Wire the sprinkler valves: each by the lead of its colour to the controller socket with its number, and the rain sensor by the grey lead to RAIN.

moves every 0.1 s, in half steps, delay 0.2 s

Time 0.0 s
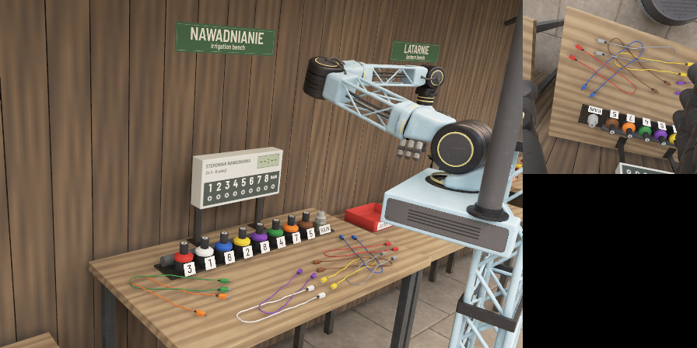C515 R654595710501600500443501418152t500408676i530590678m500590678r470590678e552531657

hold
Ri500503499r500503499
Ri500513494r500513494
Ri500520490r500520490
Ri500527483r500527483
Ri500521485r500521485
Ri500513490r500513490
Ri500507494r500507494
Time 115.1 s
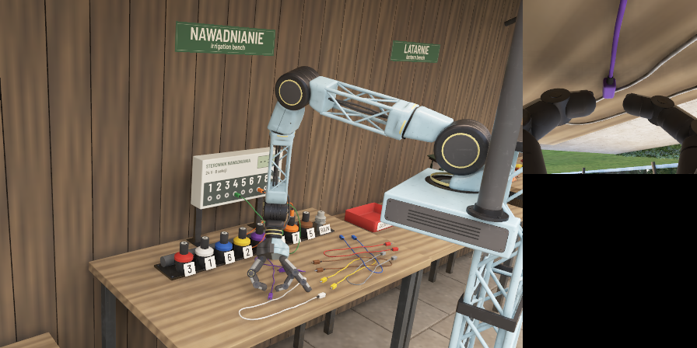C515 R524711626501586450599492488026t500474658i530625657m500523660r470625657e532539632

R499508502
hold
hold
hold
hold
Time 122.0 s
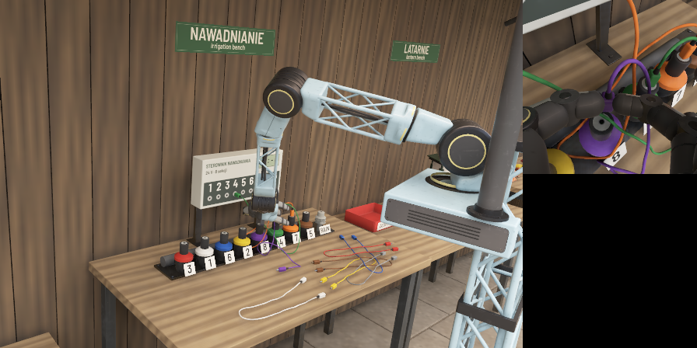C515 R513678720502551586600498499007t500482657i530596676m500513659r470599675e521540607

R485500469
R485500469
R488508476
R493520487
R497524496e494526494
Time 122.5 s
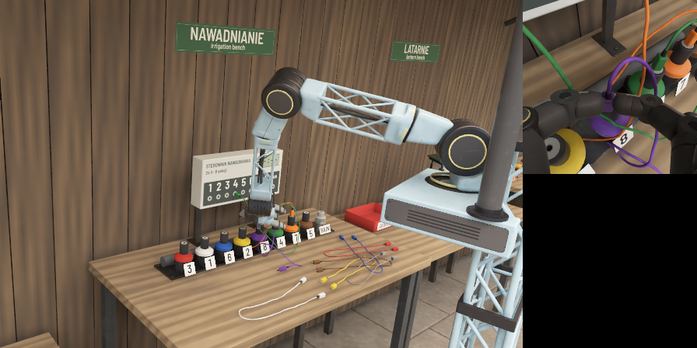C515 R510678712502551586600498499007t500482657i530596676m500513659r470599675e520539602

hold
R503492499
R502476501
R504476509
R510488519
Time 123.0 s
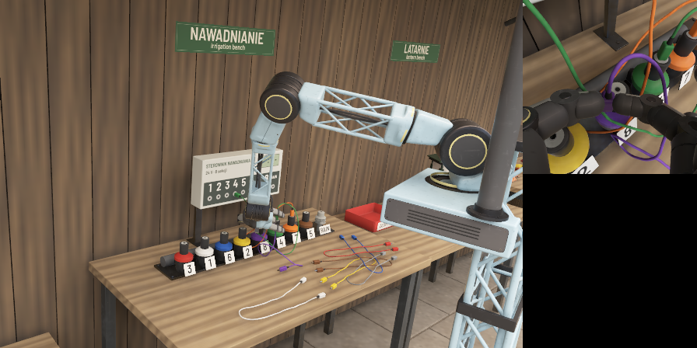C515 R509680711502551586600498499007t500482657i530596676m500513659r470599675e519540601

R513496527
R514500530
R510500524
hold
R501498503
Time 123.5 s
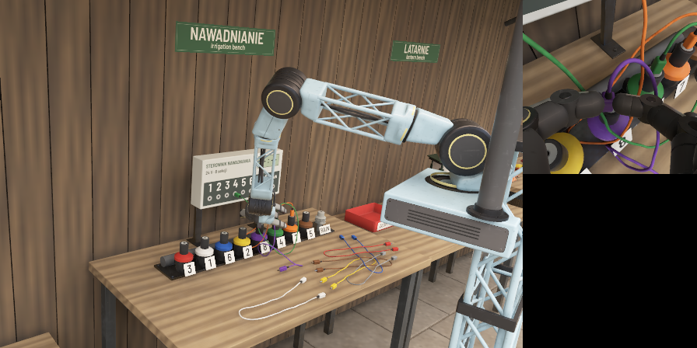C515 R512678716502551586600498499007t500482657i530596676m500513659r470599675e520540605

hold
hold
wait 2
R502502501
R502508501
R502512501
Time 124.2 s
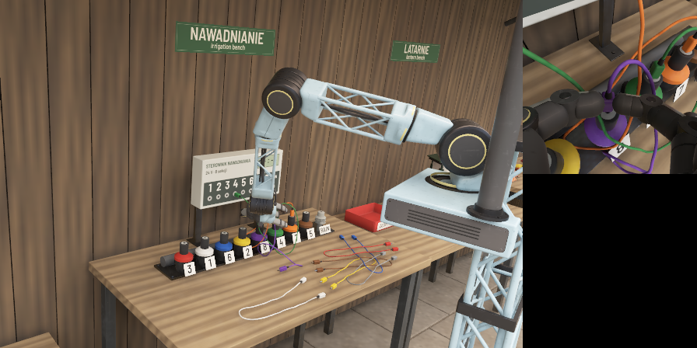C515 R512677717502551586600498499007t500482657i530596676m500513659r470599675e520540605

R500512500
R501514498501500498500
R501518498
R500520500
R500522500
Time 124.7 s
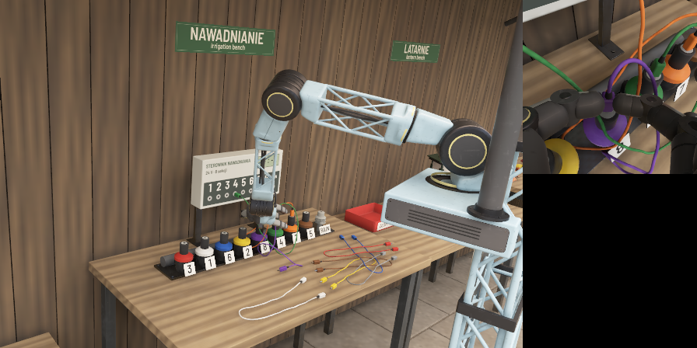C515 R512679717503550586600497499007t500482657i530596676m500513659r470599675e520542606

hold
R499520502
R501514503
hold
hold
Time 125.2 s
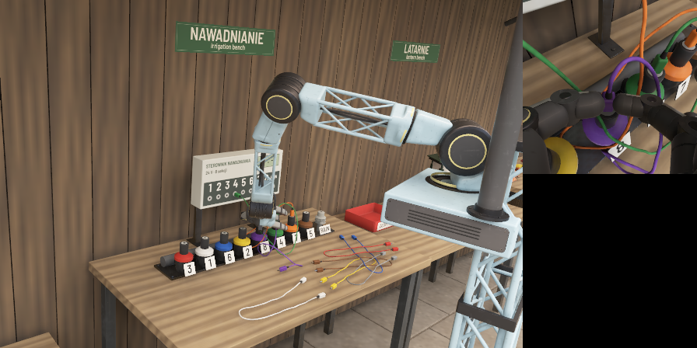C515 R512681717503550586600497499007t500482657i530596676m500513659r470599675e520543606

R500508500500500500500t500517490m500472482r500501499
R502504501t500511494i500508495m500481489r500508495
Rt500500499i500516490m500498497r500519488
Rt500492502i500523485m500510501r500520486
Rt500492502i500516489m500511501r500517487
R500502500t500492502i500512491m500511502
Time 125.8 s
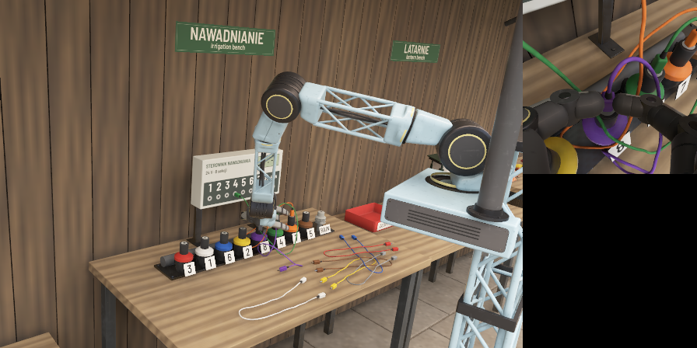C515 R512681717502550586600498499009t500481657i530607670m500514659r470613667e520543606

R499498497t500494500i500507494m500504500r500505496
R500494491t500497500i500505496m500501500r500503497
R501486473t500500499m500499500e495486475
R499478454t500502500
R504478441499496493500
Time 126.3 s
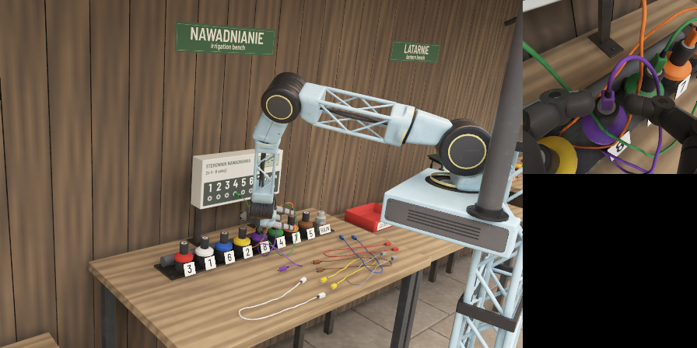C515 R513681716503550586600497499028t500473658i530624658m500524660r470623658e520543606

R509484444497492485500
R511492458494488474500
R511496472491484466500
R511498479488478459500
R514498478486472454500
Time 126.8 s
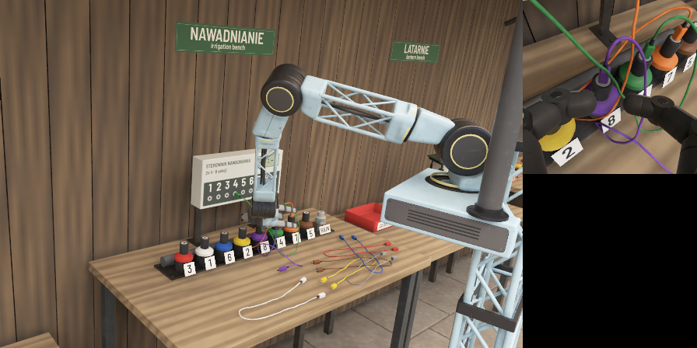C515 R514676704503552585599485506025t500474658i530625657m500523660r470625657e519535595

R515500476483466448500
R517502473481462442500e499484472
R517502473479458441500e499488472
R519502474477454440500e500484470
R522502476477450440500e500486475
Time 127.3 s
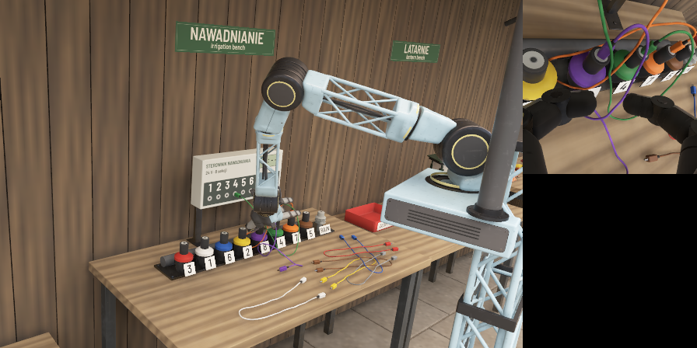C515 R518677697505561579577447536025t500474658i530625657m500523660r470625657e519531589

R522504476476448442500e499490472
R522506476476444444500
R521504477476442447500
R523504478476440451500
R522506480475440453500
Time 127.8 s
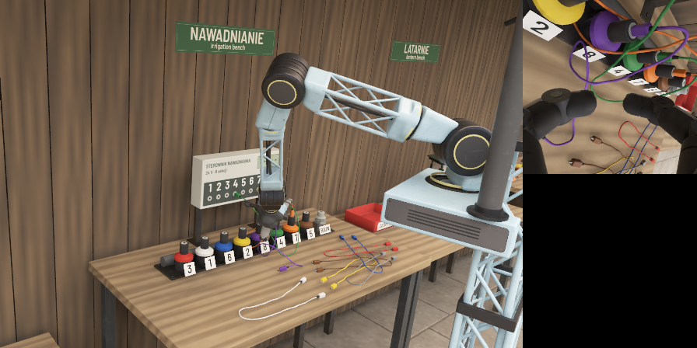C515 R523678691506573568519432571025t500475658i530625657m500523660r470625657e519528585

R521508482476438456500
R520510479477434458500
R519508481477432463500
R521510482478430465500
R518510483478428470500
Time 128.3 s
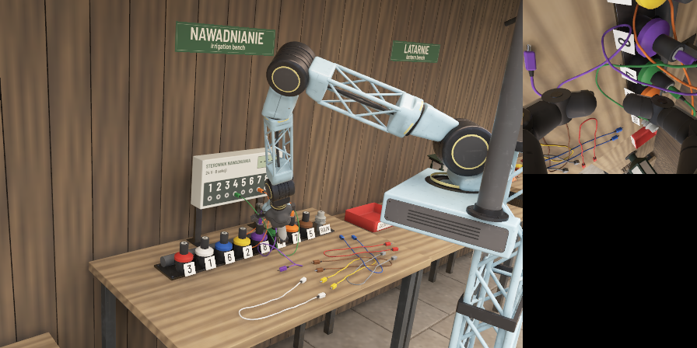C515 R528680685503583556451453573025t500475658i530625657m500523660r470625657e524518597

R519512481478426473500
R520514484481426476500
R517516484482424479500
R516520483484422483500
R514520487484422487500
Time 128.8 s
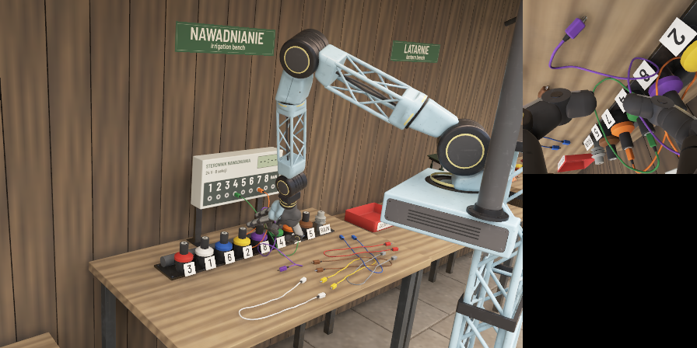C515 R532683681496591542409479537025t500475658i530625657m500523660r470625657e532511614

R515524490486422492500
R514526491488420496500
R512530490491418500500
R509532491494418503500
R509532496496420507500
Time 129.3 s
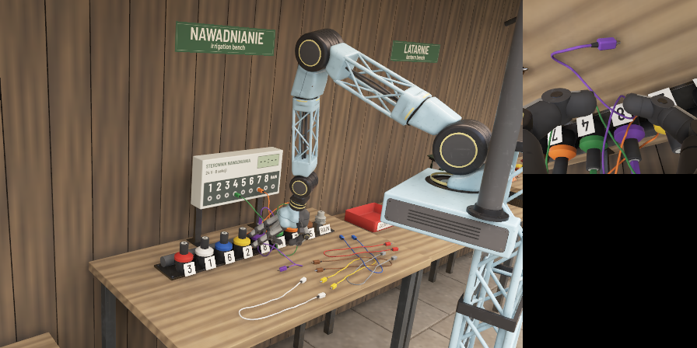C515 R536689677484596525405492470025t500475658i530625657m500523660r470625657e545509636

R510534498499420511500e562534588
R508536498501422514500e555542579
R506536497502426517500
R506534497504434518500
R504530500506442519500
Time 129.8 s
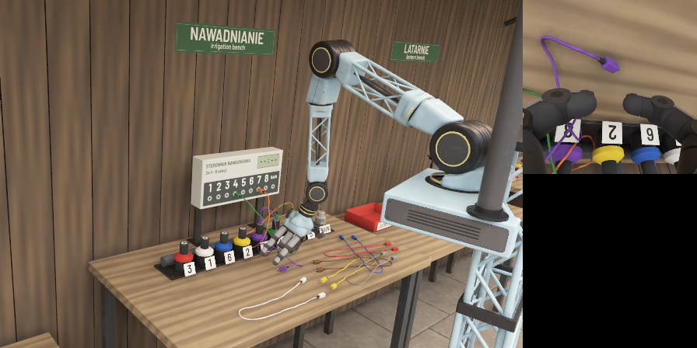C515 R538698674467594504454488412025t500475658i530625657m500523660r470625657e560519660

R504530500508450520500
R502528501508458518500
R502530501506466514500
R501530503505476512500
R502520501502486508500
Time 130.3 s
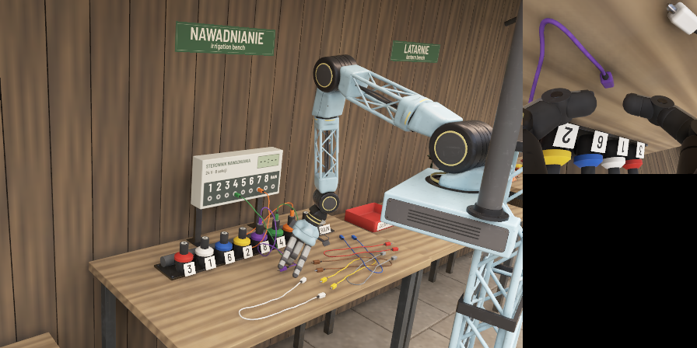C515 R538705674454588491501491400025t500475658i530625657m500523660r470625657e563530667

R500508500
R498500499500500500500
hold
hold
R500496500501498485500
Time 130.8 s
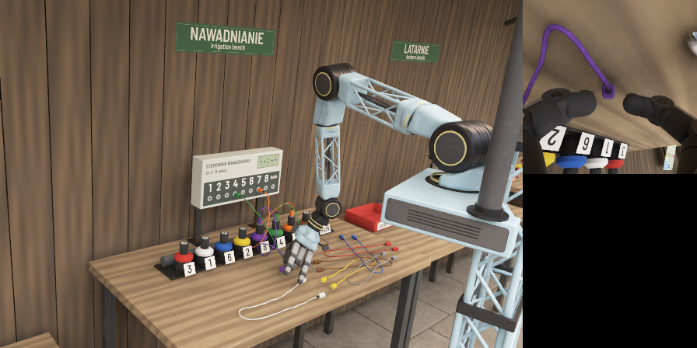C515 R538709674451586488510492401025t500475658i530625657m500523660r470625657e564534668

R498490499504496471500
R492486498505496462500
R494488499505496462500
R495490504505496464500
R495492504504496471500
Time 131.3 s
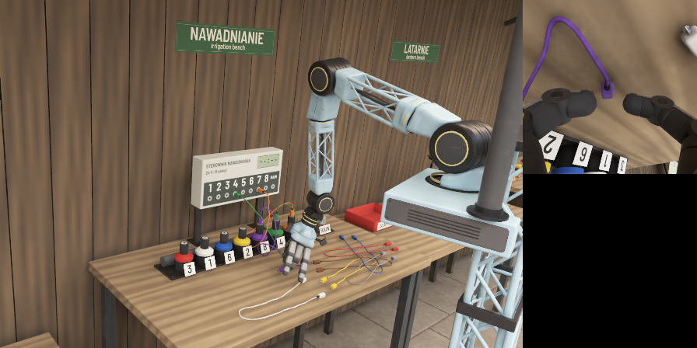C515 R538707673468594489511492401025t500475658i530625657m500523660r470625657e556527659

R497494501504498480500
hold
hold
hold
R498500499
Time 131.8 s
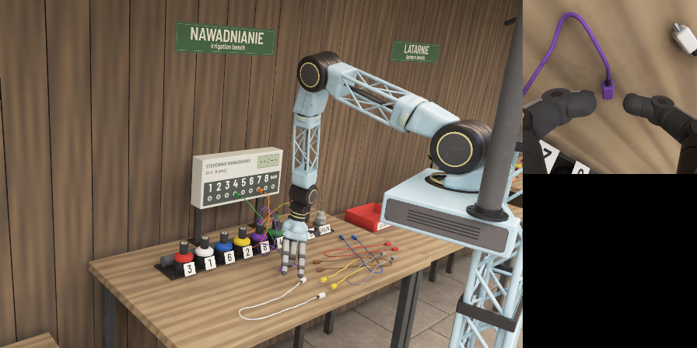C515 R538706674485599491512493401025t500475658i530625657m500523660r470625657e549526651

R498506499
R501518498498498499500
R502528496
R499526497
R498514499
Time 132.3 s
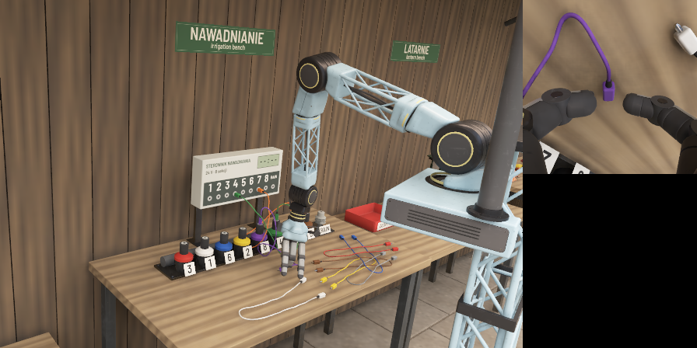C515 R538708674486599491512492401025t500475658i530625657m500523660r470625657e548529651

hold
hold
hold
R502500501t500502500m500497500
Rt500504500m500495500
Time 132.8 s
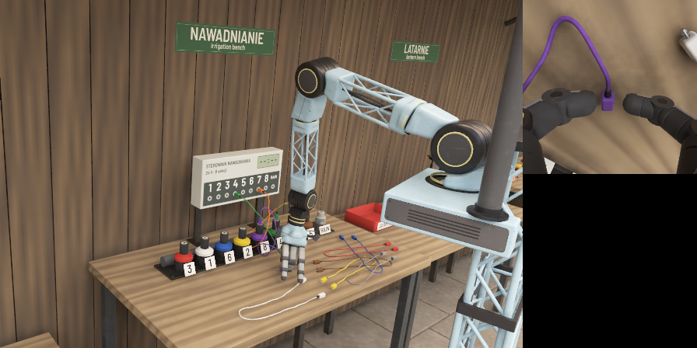C515 R538711673486599491513492401025t500475658i530625657m500523660r470625657e548530652

R502502501t500504500m500495500
Rt500504500m500495500
Rt500504500m500495500
Rm500495500
Rt500504500m500495500
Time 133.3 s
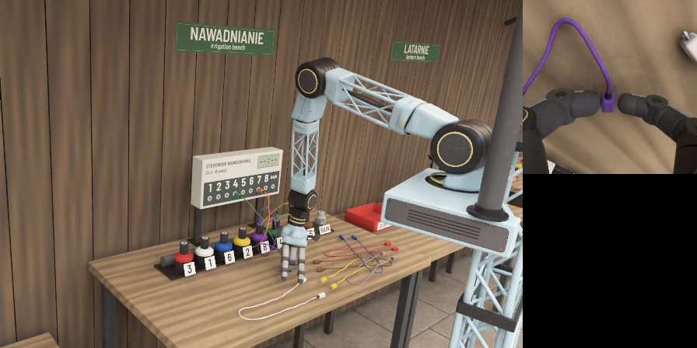C515 R538711674486599491513492401014t500479658i530625657m500516660r470625657e548531652

Rt500501498m500497498r500499501
Rt500508495i500495504m500487492r500495505
Rt500514490i500493506m500477484r500493506
Rt500516490i500493506m500474482r500493506
Ri500492506r500492506
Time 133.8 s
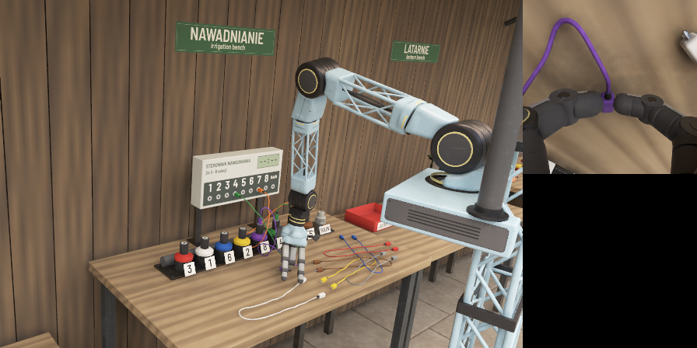C515 R538711674486599491513492401008t500482657i530621660m500513659r470621660e548531652

Rt500517490i500492506m500474483r500492506
Ri500492506r500492506
Ri500492505r500492505
Ri500492505r500492505
Rt500518490i500493504m500473482
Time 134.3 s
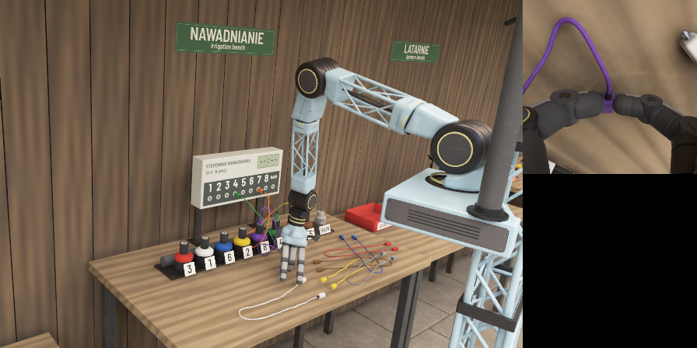C515 R538711674486599491513492401007t500482657i530609669m500513659r470609669e548531652

Ri500493504r500494503
hold
Ri500495503m500472481r500495502
R500496500i500496502r500495502
R500488500
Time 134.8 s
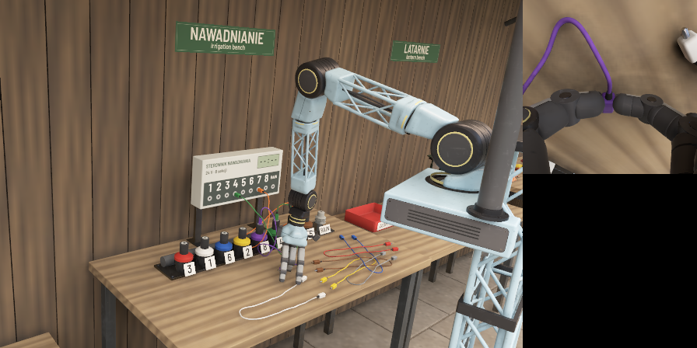C515 R538711674486599490512492401007t500483657i530601674m500513659r470600674e548531652

R500476500r500496502
R500462500
R500460500i500498501
R500474500
hold
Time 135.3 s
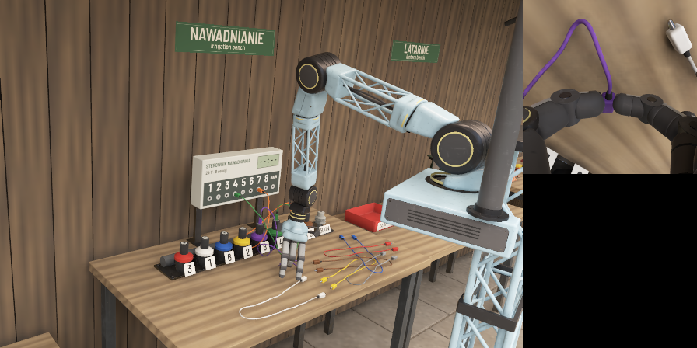C515 R538705674486599491512492401007t500483657i530598675m500513659r470594676e548525649

hold
hold
Ri500505497r500505497
Ri500517490r500517490
Ri500517490r500517490
Ri500516489r500517489
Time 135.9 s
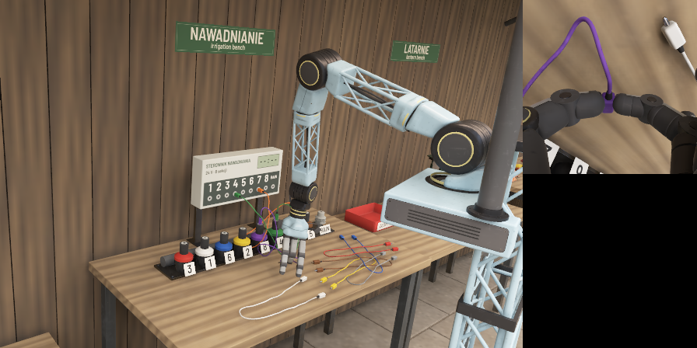C515 R538704674486599491513492401007t500483657i530600674m500513659r470597675e548524649

Ri500514489r500514490
Ri500512490r500511492
Rr500508494
Rr500506495
hold
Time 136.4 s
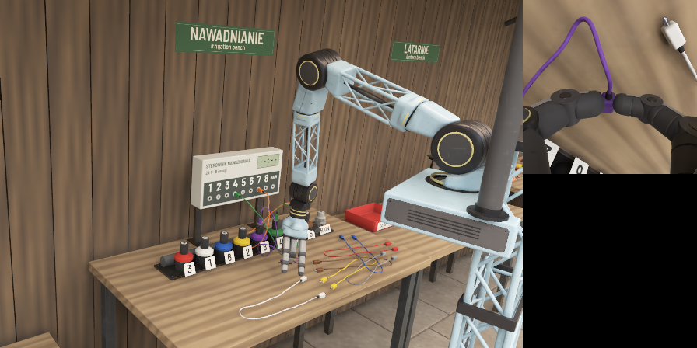C515 R538704674486599490513492401007t500483657i530624657m500513659r470621659e548524649

hold
R500474500501504503500e514474503
R500446504500508504500e524448502
R501422523501516507500
R502418544502524510500
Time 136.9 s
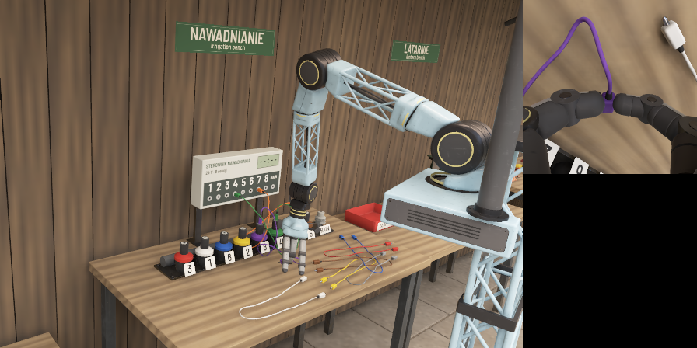C515 R538701674485598491511493401007t500483657i530626656m500513659r470626656e550519649

R498416572501534514500
R495418590500540518500
R495422604499542520500
R494428608496542520500
R494432610494544524500
